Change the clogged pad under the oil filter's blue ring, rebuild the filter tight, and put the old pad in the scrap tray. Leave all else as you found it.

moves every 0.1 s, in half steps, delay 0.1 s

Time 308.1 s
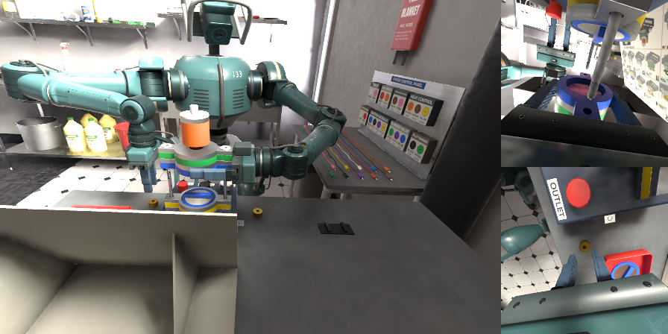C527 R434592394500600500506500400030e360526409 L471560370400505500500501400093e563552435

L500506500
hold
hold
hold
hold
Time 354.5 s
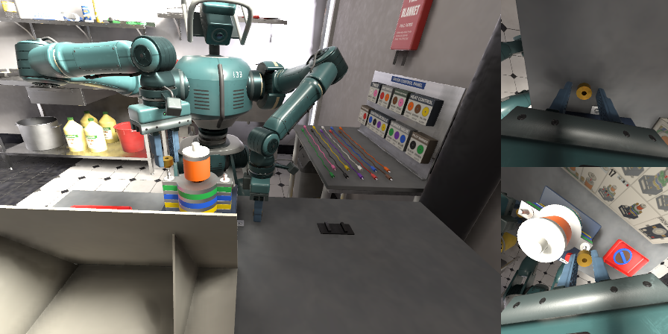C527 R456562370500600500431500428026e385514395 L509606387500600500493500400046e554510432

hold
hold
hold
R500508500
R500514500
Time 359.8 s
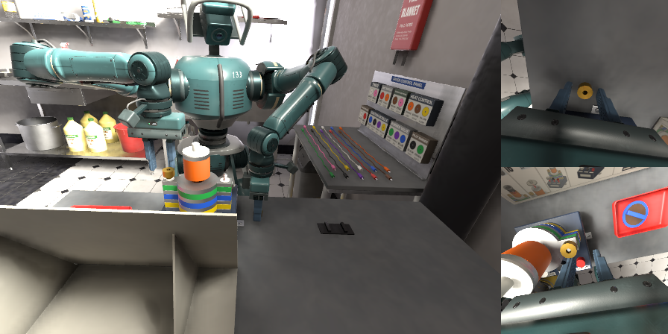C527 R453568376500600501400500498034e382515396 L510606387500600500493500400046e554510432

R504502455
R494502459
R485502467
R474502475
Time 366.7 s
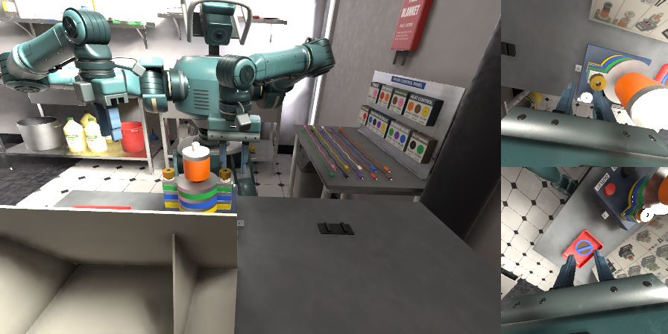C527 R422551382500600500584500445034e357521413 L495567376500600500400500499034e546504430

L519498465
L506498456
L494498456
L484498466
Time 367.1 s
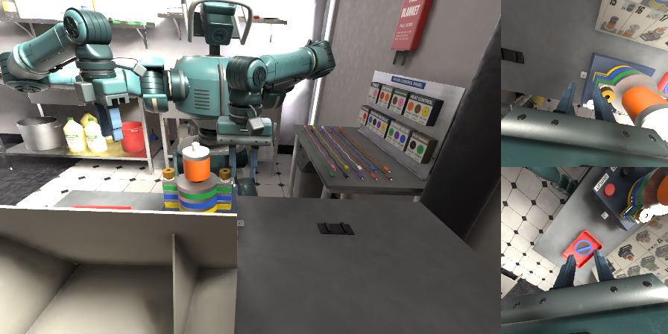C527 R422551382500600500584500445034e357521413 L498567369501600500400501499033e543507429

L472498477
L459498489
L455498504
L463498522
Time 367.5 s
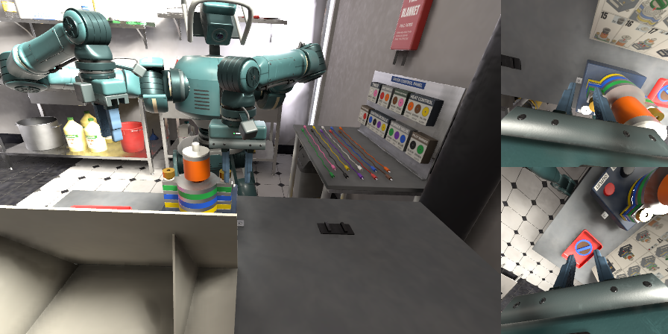C527 R422551381500600500584500445034e357521413 L493567365501600499400501498033e537508427

L475500537
L489500549
L504498545
L513500532
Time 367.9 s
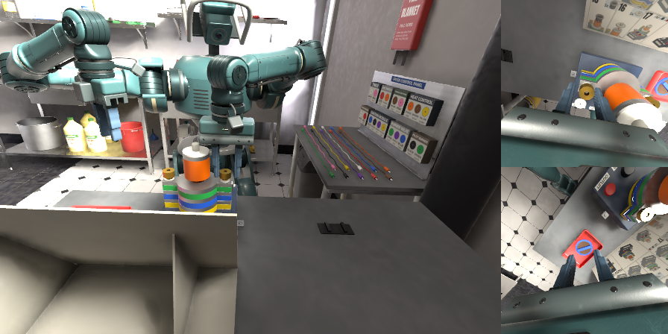C527 R422551382500600500584500445034e357521413 L489567373500600499400500498034e540506428

L526500522
L537500510
L543500496
L535500478
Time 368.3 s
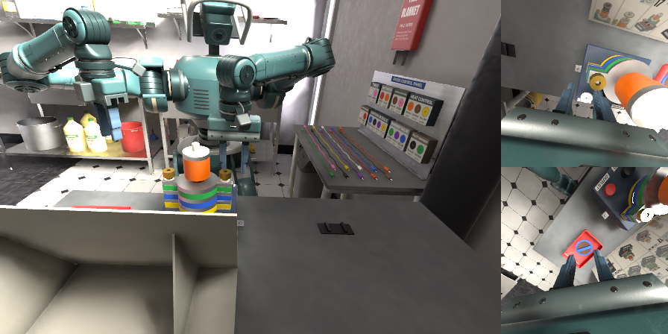C527 R422551382500600500584500445034e357521413 L495567376500600500400500499034e546505430

L521500467
L507500455
L494500456
L484500466
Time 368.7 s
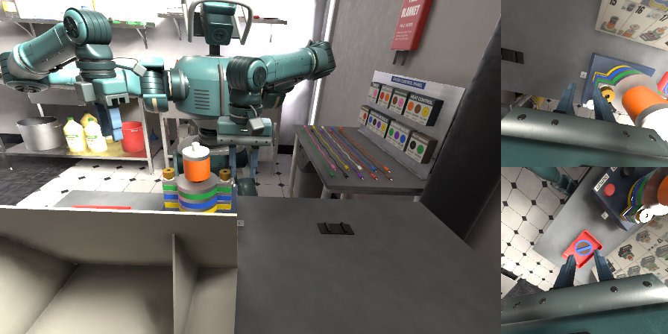C527 R422551382500600500584500445034e357521413 L498567369501600500400501499033e543507429

L474502475
L461502488
L455502504
L461502523
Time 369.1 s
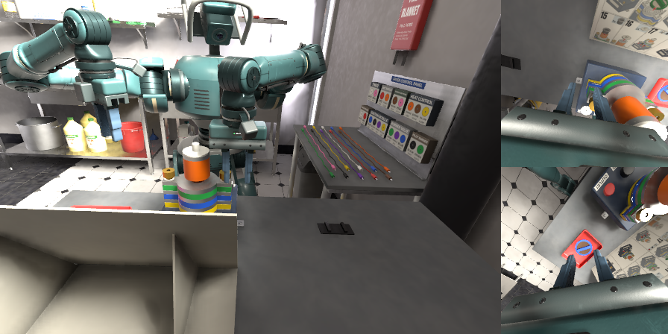C527 R422551381500600500584500445034e357521413 L493567365501600499400501498033e537508427

L475502537
L489502549
L504500543
L513500532
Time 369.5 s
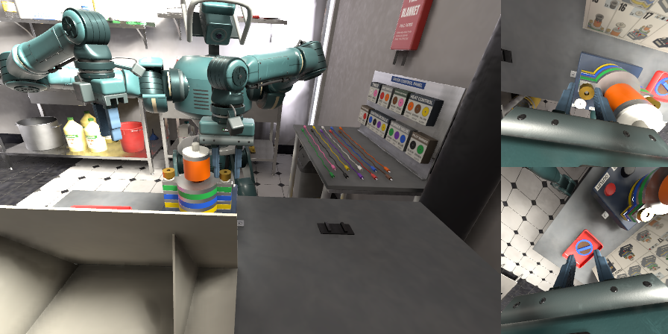C527 R422551382500600500584500445034e357521413 L489567373500600499400500498034e540506428

L525500523
L538500511e527490511
L544500494
L540500479
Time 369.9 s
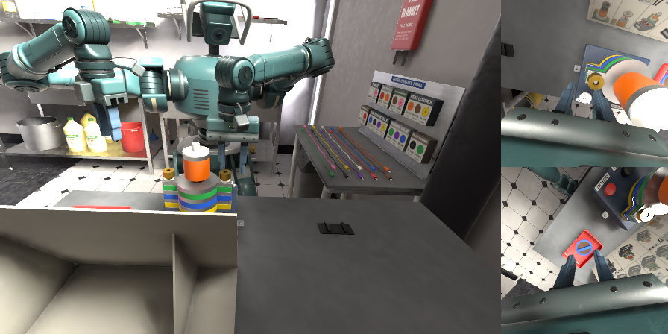C527 R422551382500600500584499445034e357521413 L494567376500600500400500499034e546504430

L525500465
L517500454
L516502438
L506502428
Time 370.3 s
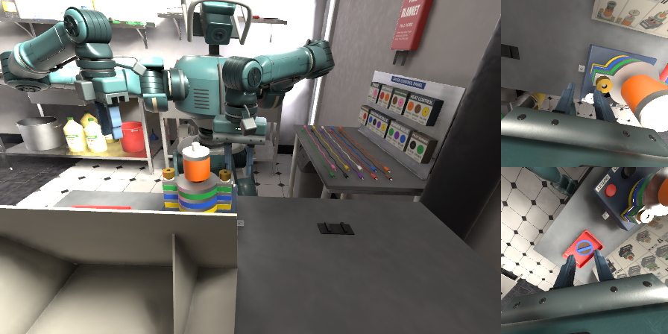C527 R422550383500600499584499445034e357521413 L496567375500600505400500503034e543507429

L491502423
L500508489500498500500 B500500500
hold
hold
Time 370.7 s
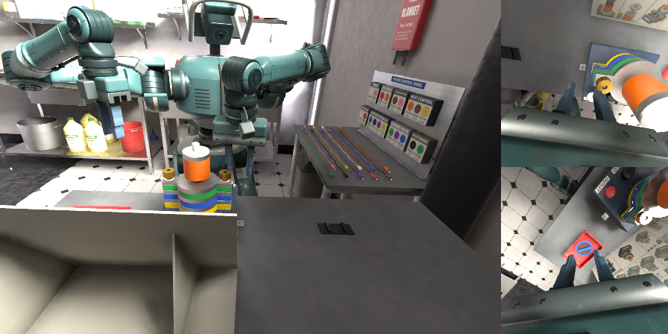C527 R422551382500600500584500446034e357521413 L496567375500599510400499507033e543508428

hold
hold
L499506487
L499504490
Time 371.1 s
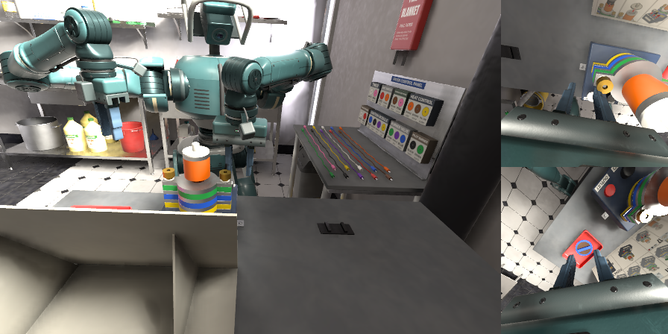C527 R422551382500600500584500446034e357521413 L496567375500600508400500506033e543508429

L500504492
L500504494
L502502496
hold
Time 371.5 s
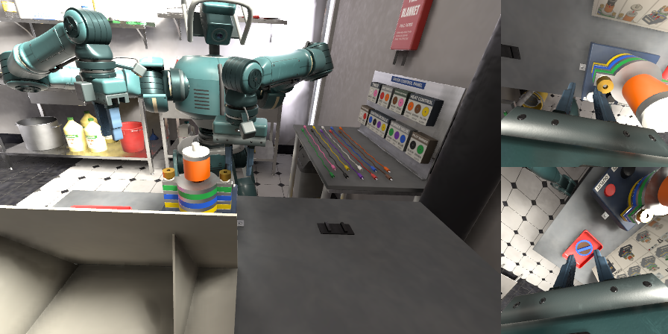C527 R422551382500600500584500446034e357521413 L496567376500600507400500505034e544507429

L502500496494496500500
L503498497489488500500
L504488499486486500500
L506474497489490500500
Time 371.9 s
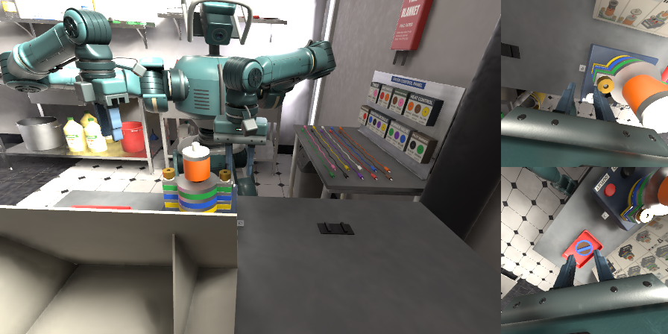C527 R422551382500600500584500446034e357521413 L496567376500600502400500499034e546505431

L497466494
L488472490
L478482488
L471494484
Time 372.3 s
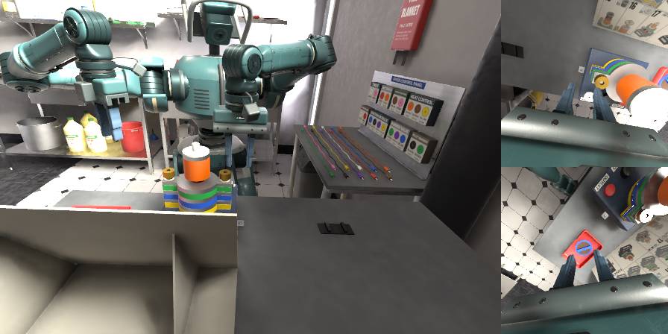C527 R422551382500600500584500446034e357521413 L494561374500600499400500497034e544503431

L468498481
L471502481
L479500487
L489500494
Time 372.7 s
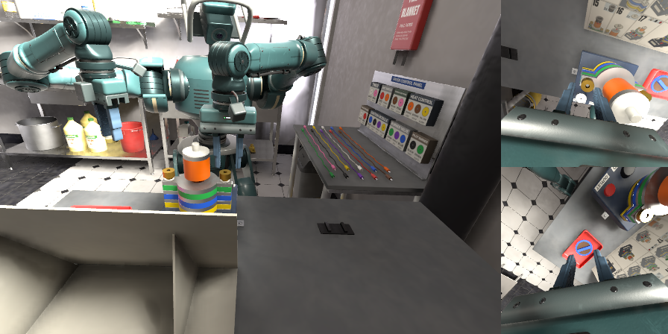C527 R422551382500600500584500446034e357521413 L489561371500600499400500498034e537504428

L497500500500500500500
L500500500
hold
hold
hold
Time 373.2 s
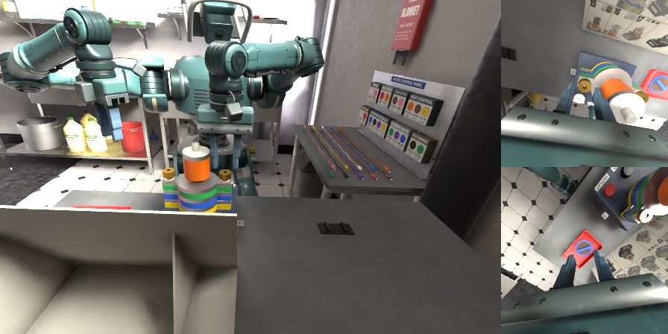C527 R422551382500600500584500446034e357521413 L488561370500600500400500497034e536505428

L500502500500512500500
L500504500500530500500
L500510500500566500500
L500514500499600499500
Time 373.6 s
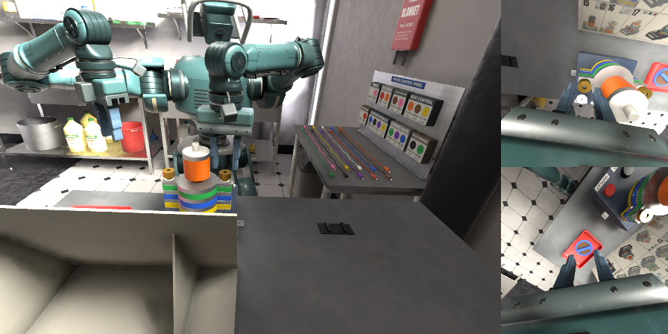C527 R422551382500600500584500446034e357521413 L488562370500600500402500521034e537506428

L500516500499620499500
L500514500500626500500e504514496
L501514501500626500500
L501514499499626499500
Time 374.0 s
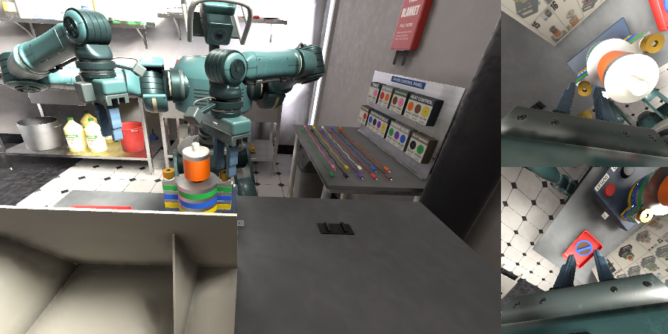C527 R422551382500600500584500446034e357521413 L488565370500600499464501593034e538509427

L500516500499624499500
L500514500500616500500
L500510500500576500500
L500504500
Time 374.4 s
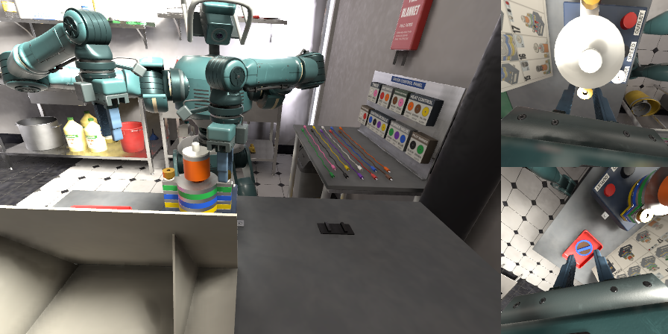C527 R422551382500600500584500446034e357521413 L488568370500600500527501596034e539513426

hold
hold
hold
L500500500500488500466
L500500500500470500500
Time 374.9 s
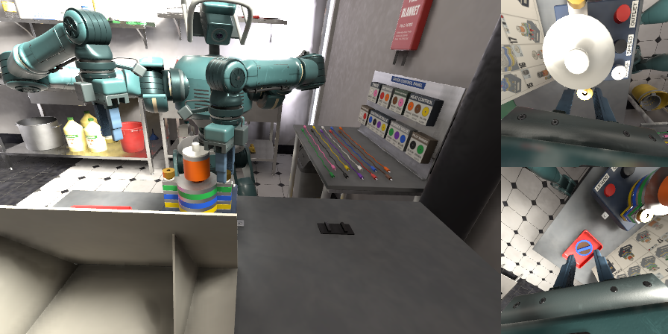C527 R422551382500600500584500446034e357521413 L488568370500600499528501596034e539513426

L500500500500434500500
L499500499500398500500
L499500499500380500500
L499500499501374501500
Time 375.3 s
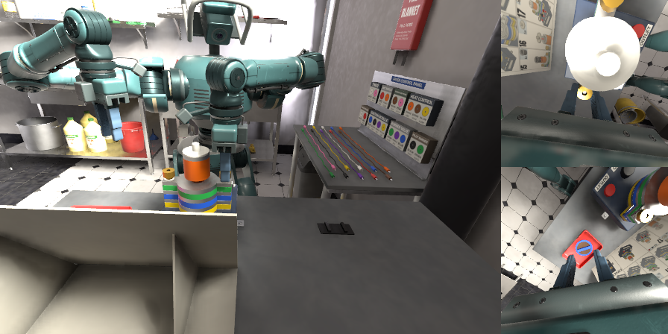C527 R422551382500600500584500446034e357521413 L488568371500600499475501597024e539512426

L500500497501374501500e493480504
L500500497501376501500
L500500497501376501500
L500500497501382501500
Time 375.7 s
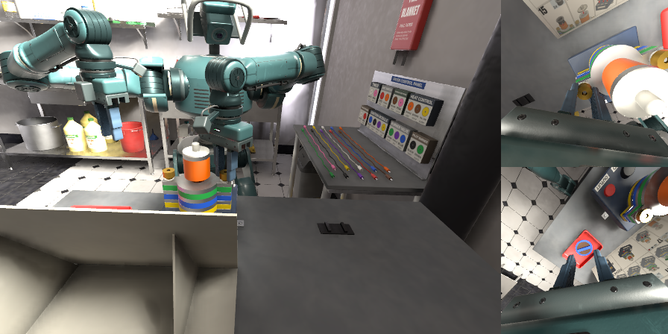C527 R422551382500600500584500446034e357521413 L488568371501600500405501532024e538508427

L500500497499422501500
hold
hold
L500500497499500501500
